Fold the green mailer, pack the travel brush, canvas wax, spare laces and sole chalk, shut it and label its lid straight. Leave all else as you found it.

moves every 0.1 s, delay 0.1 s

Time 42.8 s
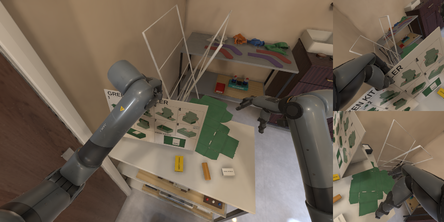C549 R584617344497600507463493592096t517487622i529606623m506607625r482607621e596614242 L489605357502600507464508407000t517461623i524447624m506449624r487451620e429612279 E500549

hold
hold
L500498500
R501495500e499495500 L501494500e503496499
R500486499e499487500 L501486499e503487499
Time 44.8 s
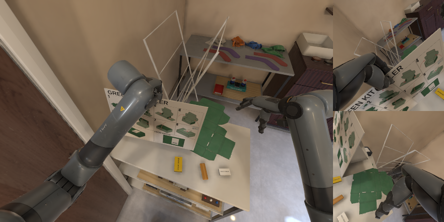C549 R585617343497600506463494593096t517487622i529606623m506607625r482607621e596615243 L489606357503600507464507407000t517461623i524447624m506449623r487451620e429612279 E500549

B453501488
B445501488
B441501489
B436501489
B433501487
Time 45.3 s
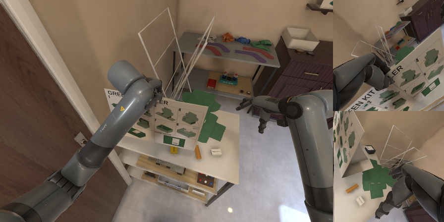C549 R584617344497600506463493592096t517487622i529606623m506607625r482607621e596615242 L489605357503600507464508407000t517461623i524447624m506449623r487451620e429613278 E500549

Lt503470485i498519490r500502499 B431501487
B432501488
B433501487
B435501488
B440501489
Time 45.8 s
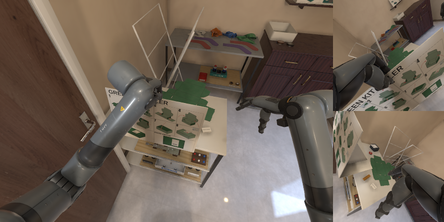C549 R584617344497600507463493592096t517487622i529606623m506607625r482607621e596615243 L489605357503600508464508407000t517461623i524447624m506449624r487450620e429613280 E500549

R499500501 B444501490
B451501491
B460500493
B468500496
B476500496
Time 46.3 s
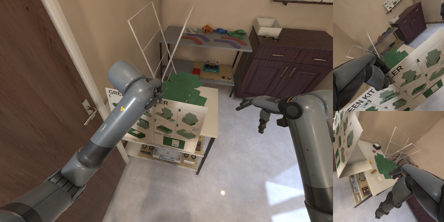C548 R584616344497600507463492592096t517487622i529606623m506607625r482607621e596615244 L489605358503600508464508407000t517461623i524447624m506449624r487450621e429613280 E500549

B486500496
hold
B500500498
B502500495
B502500490
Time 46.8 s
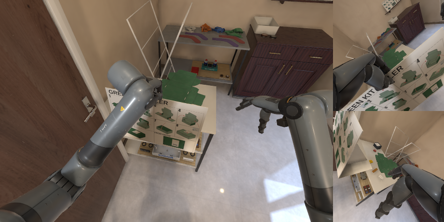C549 R584617344497600507463493592096t517487622i529606623m506607625r482607621e596615242 L489605357503600507464508407000t517461623i524447624m506449624r487450621e430613279 E500549

B502500485
B502500481
B502500478
R501500499 L502499499 B502500475
B503500472
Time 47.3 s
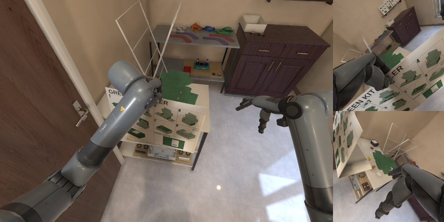C549 R584617344497600507463493592096t517487622i529606623m506607625r482607621e596615243 L489605357503600507464508407000t517461623i524447624m506449624r487450621e430613279 E500549

B504500469
B504500465
L500499500 B504500461
R501499499 B505500457
B505500455
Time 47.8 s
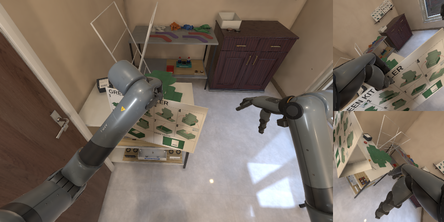C549 R585617344497600507463493592096t517487622i529606623m506607625r482607621e596615243 L489605357503600507464508407000t516461623i524447624m506449624r487450621e430613279 E500549

B505500452
B505500449
R500500499 B506500446
B507500443
B507500440
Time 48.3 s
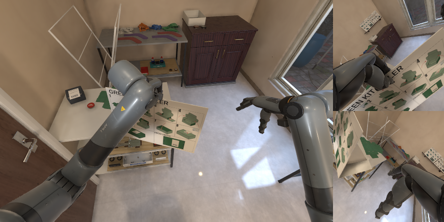C549 R585617344497600507463493592096t517487622i529606623m506607625r482607621e596615243 L489605357503600507464508407000t516461623i524447624m506448624r487450621e430613279 E500549

L501499500 B507500437
R501500499 B507500434
B507500431
B508499429
B508499427
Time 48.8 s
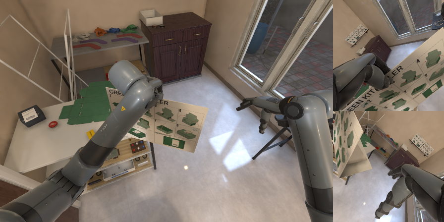C549 R585617344497600507463493592096t517487622i529606623m506607625r482607621e596615242 L489605357503600507464508407000t516461623i524447624m506448624r487450621e430613279 E500549

Lt504470486m500507497r500504498 B508499424
B508499424
B509499421
L501498499 B509499420
B509499418
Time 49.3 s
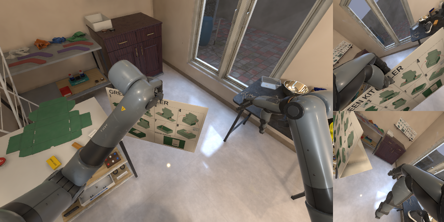C549 R585617344497600506463493592096t517487622i529606623m506607625r482607621e595615245 L489605357503600507464508407000t517461623i524447624m506448624r487450621e428613276 E500549

B509499416
B510499415
B510499415
L500499499 B509499414
B509499413
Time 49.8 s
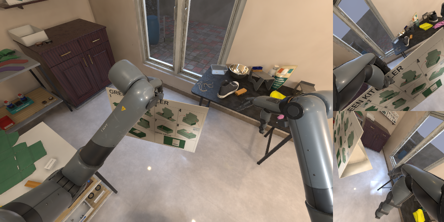C549 R585617343497600506463493592096t517487622i529606623m506607625r482607621e595615245 L490605357503600507464508407000t517461623i524447624m506448624r487450621e428612276 E500549

B510499412
B510499413
B509499412
B509499412
B510499411
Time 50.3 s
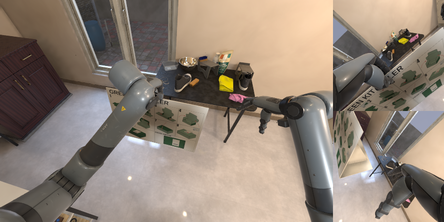C549 R585617343497600506463493592096t517487622i529606623m506607625r482607621e596615242 L490605357503600507464508407000t517461623i524447624m506448624r487450621e430613279 E500549

B510499411
R501500499 B509499413
B509499413
B509499414
B510499414
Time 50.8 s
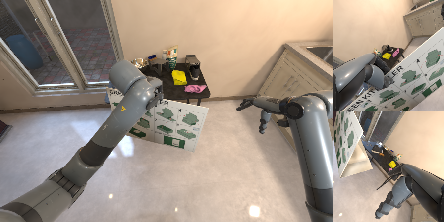C549 R585617343497600506463493592096t517487622i529606623m506607625r482607621e596615242 L490605357503600507464508407000t517461623i524447624m506448624r487450621e430613279 E500549

B509499416
B509499418
B509499419
B509499420
B508499421
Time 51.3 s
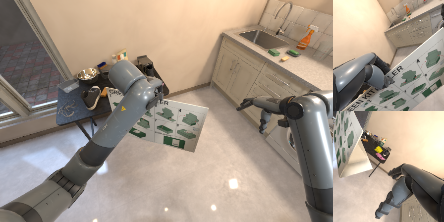C549 R585617343497600506463493592096t517487622i529606623m506607625r482607621e596615242 L489605357503600507464508407000t517461623i524447624m506448624r487450621e430613279 E500549

B508499422
R500499499 B508499425
B508499427
B508499429
B508499432
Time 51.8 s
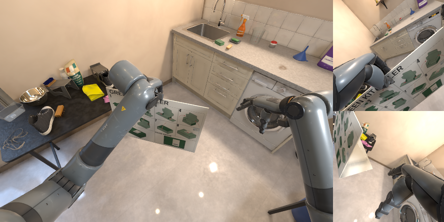C549 R585617343497600507463493592096t517487622i529606623m506607625r482607621e596615242 L489605357503600507464508407000t517461623i524447624m506448624r487450621e430613279 E500549

B507499433
B506499437
B506499439
R499499499 B506499442
L499499499 B506499444
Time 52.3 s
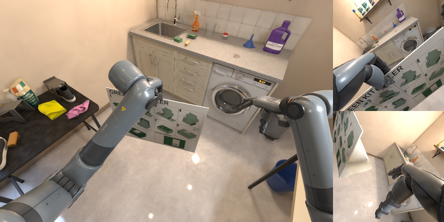C549 R585617344497600507463493592096t517487622i529606623m506607625r482607621e596615242 L489605357503600507464508407000t517461623i524447624m506448624r487450621e430613279 E500549

R499500500 B506499447
B506499450
B505499454
B504499456
B504499460
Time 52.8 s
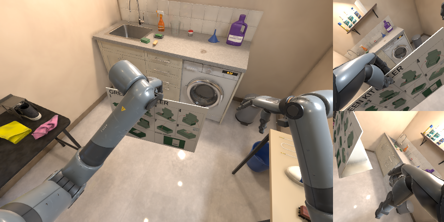C549 R585617344497600506463493592096t517487622i529606623m506607625r482607621e596615242 L489605357503600507464508407000t517461623i524447624m506448624r487450621e430613279 E500549

B504499463
B503499466
L499499500 B503499470
B503499473
R499499500 B502499477
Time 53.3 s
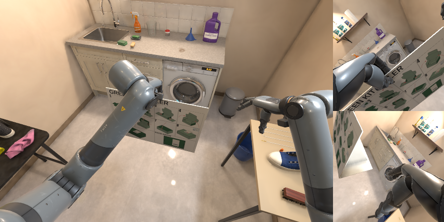C549 R585617344497600507463493592096t517487622i529606623m506607625r482607621e596615242 L489605357503600507464508407000t517461623i524447624m506448624r487450621e430613279 E500549

B502499481
B502499484
R499500500 L498499499 B501499487
B500499491
B500499495
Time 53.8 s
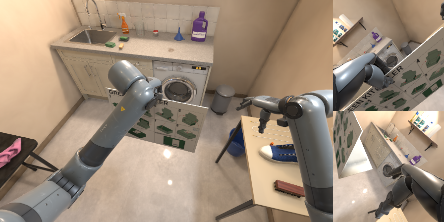C549 R584617344497600506463493592096t517487622i529606623m506607625r482607621e596615243 L489605357503600507464508407000t517461623i524447624m506448624r487450621e429613279 E500549

L500498499t505470485i498520489m500507496r500503499 B501499498
B503499499
B507499500
B512499501
B517499503
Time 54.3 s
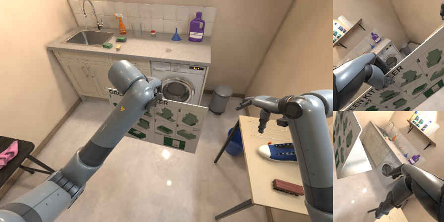C549 R584616344497600507463493592096t517487622i529606623m506607625r482607621e596615244 L489605357503600508464508407000t517461623i524447623m506448624r487449621e430613280 E500549

B522499504
B526499506
B529500508
B533500509
B538500508
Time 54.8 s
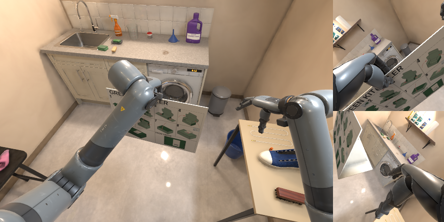C549 R584617344497600507463493592096t517487622i529606623m506607625r482607621e596615243 L489605357503600507464508407000t517461623i524447623m506448624r487449621e430613279 E500549

B542501507
B545501507
B548501505
B552501503
B555502502
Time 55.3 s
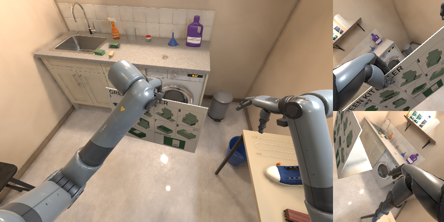C549 R584617344497600507463493592096t517487622i529606623m506607625r482607621e596615243 L489605357503600507464508407000t517461623i524447623m506448624r487449621e430613279 E500549

R500500500 B558502501
B560502499
Lr500505498 B563502497
B565501495
B567501493
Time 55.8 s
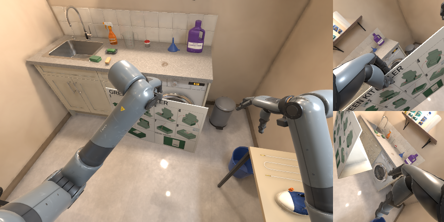C549 R584617344497600507463493592096t517487622i529606623m506607625r482607621e596615239 L489605357503600507464508407000t517461623i524447623m506448624r487450621e430613276 E500549

B569501493
B570501494
B571501492
B571500492
B573500492
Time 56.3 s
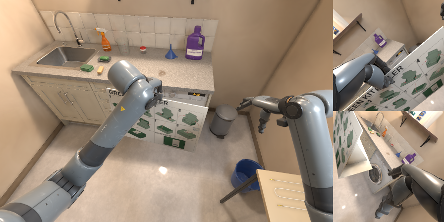C549 R584617344497600507463493592096t517487622i529606623m506607625r482607621e596615243 L489605357503600507464508407000t517461623i524447623m506448624r487450621e430613279 E500549

B573500493
B572500494
B572500493
B571500494
B570500494
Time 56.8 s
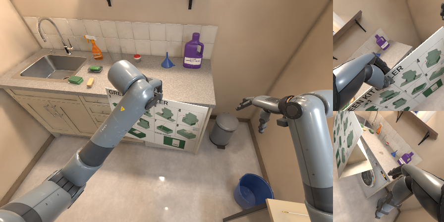C549 R584617344497600506463493592096t517487622i529606623m506607625r482607621e596615242 L489605357503600507464508407000t517461623i524447623m506448624r487450621e430613279 E500549

B569500494
B568500494
B566500495
B564500495
B561500495
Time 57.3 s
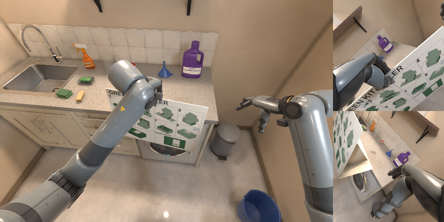C549 R584617344497600506463493592096t517487622i529606623m506607625r482607621e596615242 L489605357503600507464508407000t517461623i524447623m506448624r487450621e430613278 E500549

B560500495
B557500495
B554500495
B551500496
B547500496
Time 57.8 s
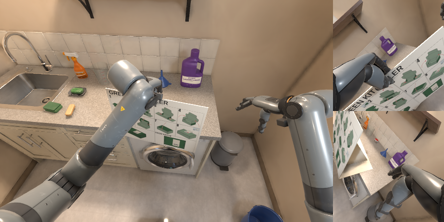C549 R584617344497600506463493592096t517487622i529606623m506607625r482607621e596615240 L489605357503600507464508407000t517461623i524447623m506448624r487450621e430613276 E500549

B544500496
B540500496
B536500496
B532500497
B528500497
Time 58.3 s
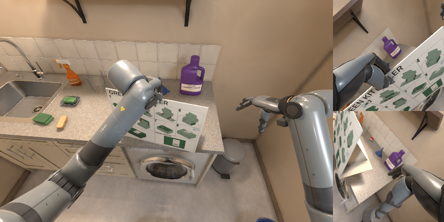C549 R584617344497600506463493592096t517487622i529606623m506607625r482607621e596615242 L489605357503600507464508407000t517461623i524447623m506448624r487450621e430613279 E500549

B524500498
B519500498
B515500499
B510500499
B506500500
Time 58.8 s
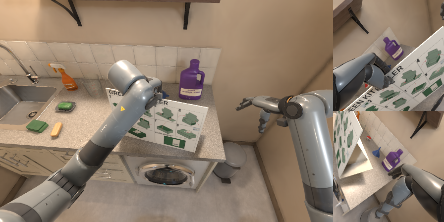C549 R584617344497600506463493592096t517487622i529606623m506607625r482607621e596615242 L489605357503600507464508407000t517461623i524447623m506448624r487450621e430613278 E500549

hold
hold
hold
hold
hold
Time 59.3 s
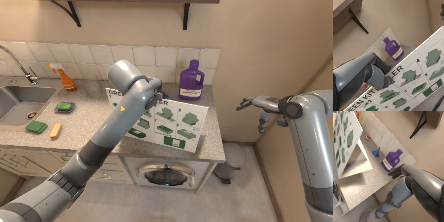C549 R584617344497600507463493592096t517487622i529606623m506607625r482607621e596615243 L489605357503600507464508407000t517461623i524447623m506448624r487450621e430613279 E500549

hold
hold
hold
hold
L497512501500500499500
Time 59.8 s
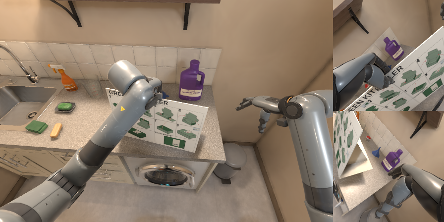C549 R584617344497600507463493592096t517487622i529606623m506607625r482607621e596615243 L489605357503600507464508407000t517461623i524447623m506448624r487450621e430613279 E500549

L493525504500499498500
L492531505499499498500
L492528504499499498500
L495517502
hold
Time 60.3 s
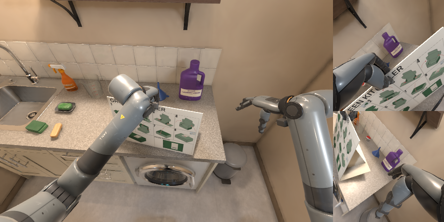C549 R584617344497600507463493592096t517487622i529606623m506607625r482607621e596615243 L486619359506600506466507406000t517461623i524447623m506448624r487450621e427616271 E500549

hold
hold
hold
Lt504471486m500506497r500505497
hold
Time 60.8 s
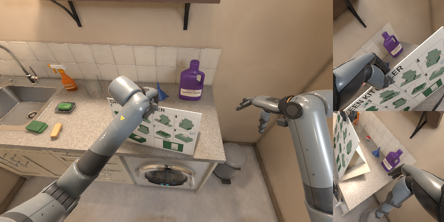C549 R584617344497600507463493592096t517487622i529606623m506607625r482607621e596615243 L486618359506600506466508406000t517461623i524447623m506448624r487450621e427616272 E500549

hold
hold
L501500499
L501502499
L500504499
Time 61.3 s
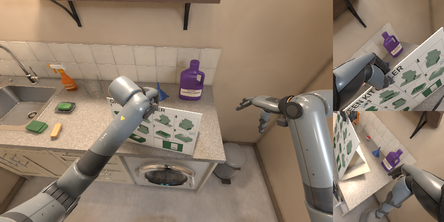C549 R584617344497600507463493592096t517487622i529606623m506607625r482607621e596615243 L486619359506600506466508406000t517461623i524447623m506448624r487450620e427616271 E500549

L499505500
L499505500
L500505499r500504498
L500499499
hold
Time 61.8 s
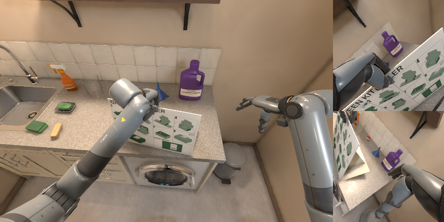C549 R584617344497600507463493592096t517487622i529606623m506607625r482607621e596615243 L486620359505600506466508406000t517461623i524447623m506449624r487450620e427616271 E500549

hold
hold
hold
hold
L503500512496500500500
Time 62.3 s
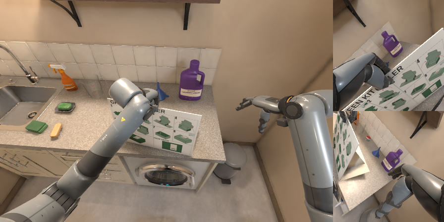C549 R584617344497600507463493592096t517487622i529606623m506607625r482607621e596615243 L486620359505600506466508406000t517461623i524447623m506449624r487450620e427616271 E500549

L505501525491500501500
L507504532488500503500
L508507534487500503500
L508509534487500503500
L507510531487500502500
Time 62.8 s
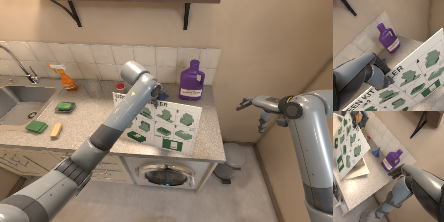C549 R584617344497600507463493592096t517487622i529606623m506607625r482607621e596615242 L489624374501599484466485407000t517461623i524447623m506449624r487450620e436606289 E500549

L506511527489500502500
L505510523491500502500e514473524
L502506513495500501500e505483514
Lr500503499
hold
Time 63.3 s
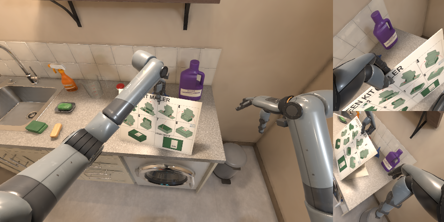C549 R584617344497600506463493592096t517487622i529606623m506607625r482607621e596615242 L491628384499595469466471410000t517461623i524447623m506449624r487450620e442595300 E500549

hold
hold
L500500500
L501502503
L501504506498500500500
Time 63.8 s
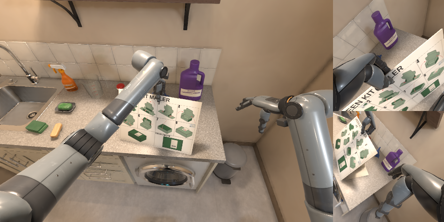C549 R584617344497600507463493592096t517487622i529606623m506607625r482607621e596615243 L491628384499595470467471410000t517461623i524447623m506449624r487450620e442595300 E500549

L501505506497500500500t502484494i499511495m500503499r500502499
Lt500499500i500501500m500501500r500501500
Lt500501500i500499500m500499500r500499500
Lt500501500i500498500m500498500r500498500
Lt500501499i500498499m500497499r500497500
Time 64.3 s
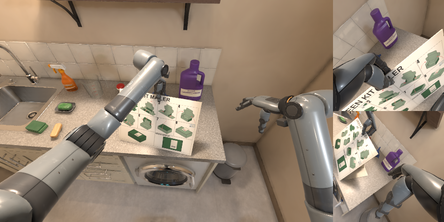C549 R584617344497600507463493592096t517487622i529606623m506607625r482607621e596615243 L491629386499594467467469411001t517464624i524445624m506447624r487449621e444593302 E500549

Lt500502500i500498500m500497500r500497500
Lt500509499i501490500m500490500r499489500
Lt500513500i501486501m500486501r499484500
Lt500510501i501489501m500488501r499487500
Lt500505501m500493501r499491500
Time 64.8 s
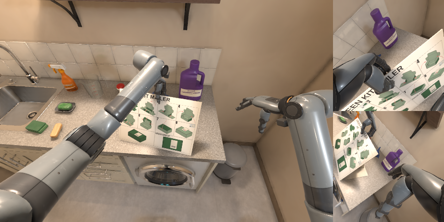C549 R584617344497600507463493592096t517487622i529606623m506607625r482607621e596615243 L491629386499595467467469411025t517475623i525432624m506433624r486434621e444593301 E500549

Lm500497500
hold
hold
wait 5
L500492502t500505500i500495500m500495500r500496500
L500479507t500510500i501490500m500490500r499490500
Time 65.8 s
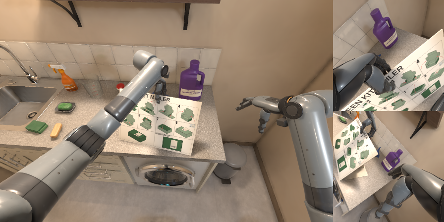C549 R584617344497600507463493592096t517487622i529606623m506607625r482607621e596615243 L491628386499595467467469411030t517477624i526430625m506430625r485429621e444593302 E500549

L499468506501501500500t500504500i500496500m500496500r500496500
L496465498502503500500t500506500i501494500m500494500r499494500
L490468484503505499500t500509500i501491500m500492500r499492500
L485476467505508498500t500515500i501485500m500486500r499486500
L481482457506509498500t500518500i502483500m500483500r499484500
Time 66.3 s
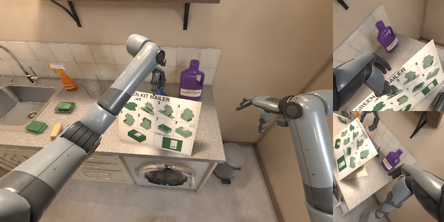C549 R584617344497600506463493592096t517487622i529606623m506607625r482607621e595615242 L488612381498596473460475412057t517490624i527416625m506416625r484416621e438594301 E500549

L479485453506510498500t500517500i502483500m500482500r499484500
R489499499500497500500 L478490454506512497500t500517498i502485499m500483500r498483500
R472499499500492500500 L478498455507514497500
R459498499499488499500 L477505457508514497500i500496498
R453497498499487499500 L476511460509515496500
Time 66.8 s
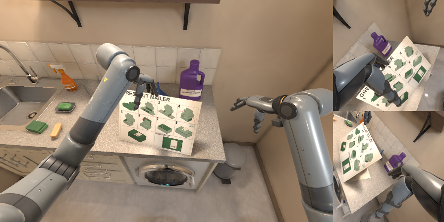C549 R574616344497600505453494588096t517487622i529606623m506607625r482607621e595615245 L476608357498599489440490421096t517512622i529396624m506394625r482394621e422608282 E500549

R453496498499487499500 L476515463509515496500m500499500
R454497498499487500500 L477516463509515496500
R455498498500487500500e492502517 L483512471507512497500
R456498498500487500500e490502519 L492506486
R456497499499488500500
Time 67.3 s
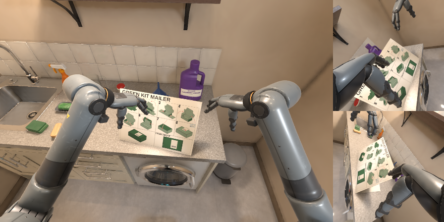C549 R549615343498600504433496574096t517487622i529606623m506607625r482607621e593615255 L467614342503600503423505436096t517513622i529398625m506393625r482393621e413615261 E500549

R456498500499488500500
R466499500499490500500
R483499499500495500500
hold
hold
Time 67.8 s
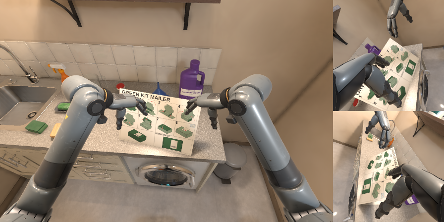C549 R535614342498600502423497564096t517487622i529606623m506607625r482607621e590614261 L467614342503600502423504436096t517513622i529398625m506393625r482393621e413615260 E500549

hold
hold
hold
R500500502 L499502502
R500500501
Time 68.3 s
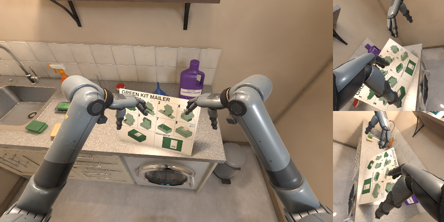C549 R535614342498600502423497564096t517487622i529606623m506607625r482607621e590614261 L467615342503600502423504436096t517513622i529398625m506393625r482393621e413615260 E500549

hold
hold
hold
hold
hold
hold
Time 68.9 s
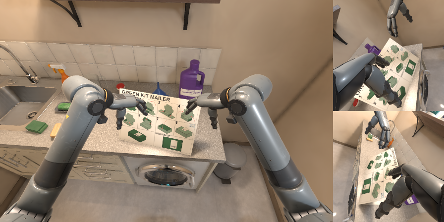C549 R535614342498600502424497564096t517487622i529606623m506607625r482607621e590614261 L467615342503600502423504436096t517513622i529398625m506393625r482393621e413615260 E500549

hold
hold
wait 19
B499500498
B497500494
B494500488
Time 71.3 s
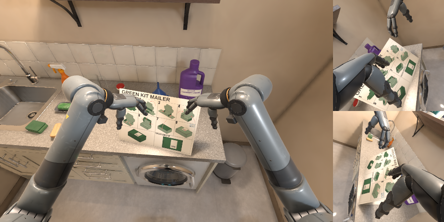C549 R535614342498600502424497564096t517487622i529606623m506607625r482607621e590614261 L467615342503600502423504436096t517513622i529398625m506393625r482393621e413615260 E500549

B490500481
B487500475
B485500470
B482501465
B479501459
